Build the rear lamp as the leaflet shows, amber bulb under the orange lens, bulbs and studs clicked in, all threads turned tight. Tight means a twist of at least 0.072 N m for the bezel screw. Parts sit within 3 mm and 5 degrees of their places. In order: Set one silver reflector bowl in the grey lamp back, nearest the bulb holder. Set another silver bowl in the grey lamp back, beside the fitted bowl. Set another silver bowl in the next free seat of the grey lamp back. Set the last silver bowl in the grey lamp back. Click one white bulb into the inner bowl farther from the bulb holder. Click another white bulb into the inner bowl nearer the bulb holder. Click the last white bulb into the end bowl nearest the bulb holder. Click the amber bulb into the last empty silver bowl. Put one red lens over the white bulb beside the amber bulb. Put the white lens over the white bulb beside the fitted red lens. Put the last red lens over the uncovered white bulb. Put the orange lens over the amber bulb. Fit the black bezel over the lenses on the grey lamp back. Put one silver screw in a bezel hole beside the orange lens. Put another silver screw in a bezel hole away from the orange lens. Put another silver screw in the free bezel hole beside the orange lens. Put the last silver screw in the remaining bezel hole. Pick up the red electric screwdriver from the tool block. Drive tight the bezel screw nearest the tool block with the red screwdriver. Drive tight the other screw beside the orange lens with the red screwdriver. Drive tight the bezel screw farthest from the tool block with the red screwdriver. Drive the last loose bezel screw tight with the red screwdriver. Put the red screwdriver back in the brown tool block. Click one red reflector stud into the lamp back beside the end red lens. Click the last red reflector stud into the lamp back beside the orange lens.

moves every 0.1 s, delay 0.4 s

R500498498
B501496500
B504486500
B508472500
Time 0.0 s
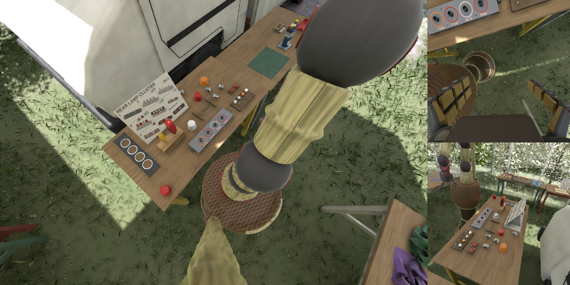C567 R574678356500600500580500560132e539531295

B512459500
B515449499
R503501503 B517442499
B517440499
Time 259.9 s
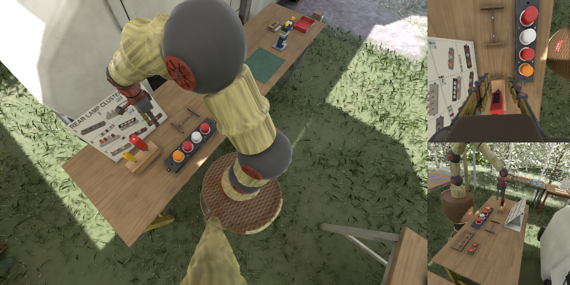C567 R425661349499600499576500435043e497535297

R540507540
R540507540
R540507540
R540506540
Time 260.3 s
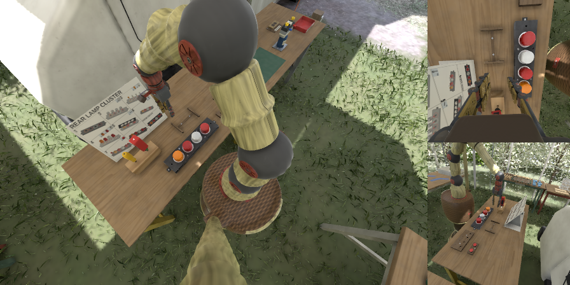C567 R442664365499600499576500435043e502535303

R540506540
R540506540
R540507540
R539507540
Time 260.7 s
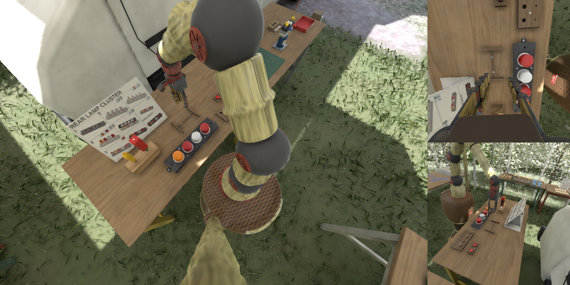C567 R458668382499600499576500435043e505537311

R539507539501499499500
R539508539
R538511539
R537517537
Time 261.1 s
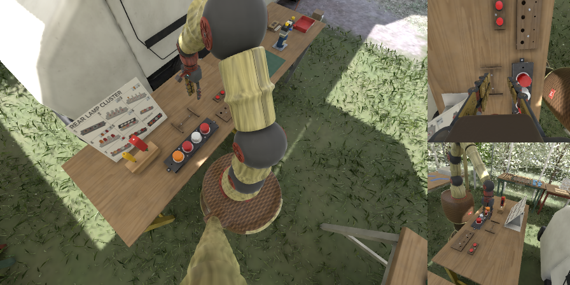C567 R474671398499600499576500435043e508540320

R533526533
R529535529
R522543523
R516548516
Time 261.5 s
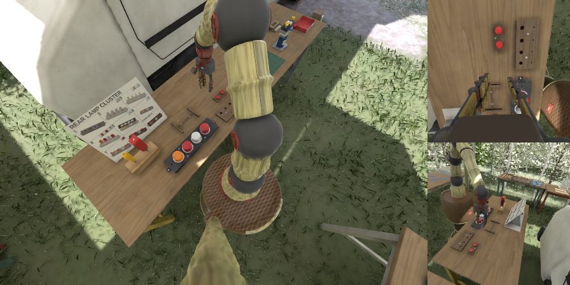C567 R490675415500600499577500436043e513546332

R509547509501500500500
R504542504
R500530501
R499520498
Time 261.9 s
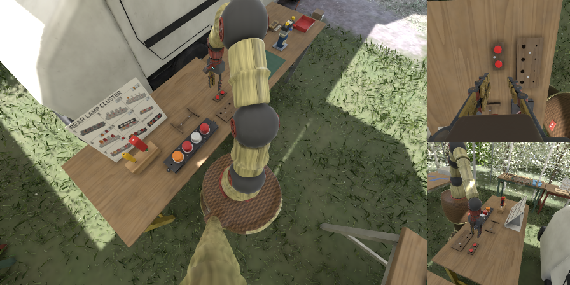C567 R502689427500600499577500436043e516556345

R499511499
R500506498
R500501499
hold
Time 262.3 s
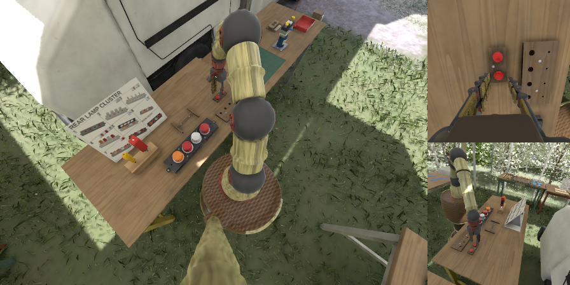C567 R505707430500600499577500436043e517566353

hold
hold
R499498499
R498498498
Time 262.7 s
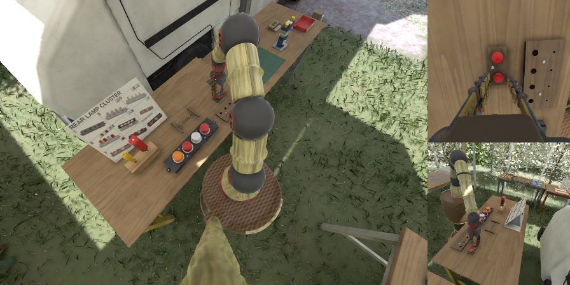C567 R505710430500600500577500436043e516568355

R498498498
hold
hold
hold
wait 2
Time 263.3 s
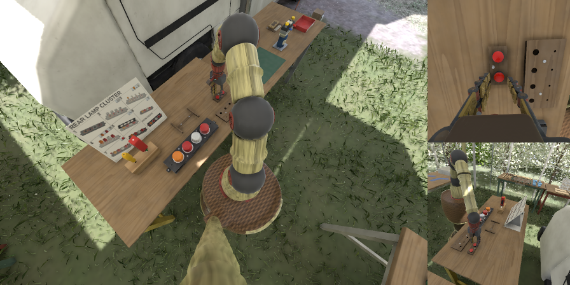C567 R505710430500600500577500436043e516568355

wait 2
R501505499
R503511500
R502513499
R501509499
hold
R500499498
R500498498500500500460
R500498499500500500460
